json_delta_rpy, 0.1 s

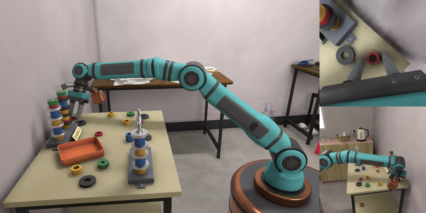R 1107 -121 20, 21 36 -91, 87 -50 0, 48. Camera 669 1002 489, 1 -94 -35, -100 0 -1

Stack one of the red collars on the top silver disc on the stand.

{}
